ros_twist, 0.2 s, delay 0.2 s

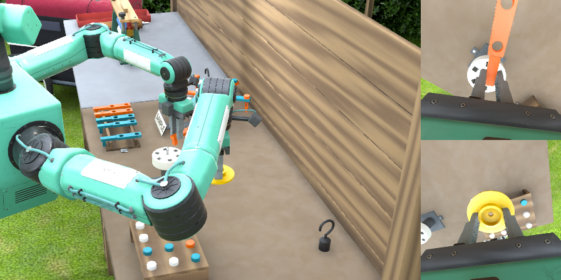R 439 -394 258, 1 0 -100, -50 -87 -1, 42. L 540 -49 172, -1 0 -100, 16 -99 0, 17. Base. Camera -304 -1392 1038, 51 71 -49, 81 -58 1

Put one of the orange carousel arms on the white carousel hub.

right_twist: {linear: {x: 0.000, y: 0.000, z: 0.000}, angular: {x: 0.00, y: 0.00, z: 0.00}}
right_gripper: {position: 0.032}
left_twist: {linear: {x: 0.017, y: 0.019, z: -0.054}, angular: {x: -0.01, y: -0.03, z: 0.07}}
left_gripper: {position: 0.000}
cmd_vel: {linear: {x: 0.000, y: 0.000}, angular: {z: 0.00}}
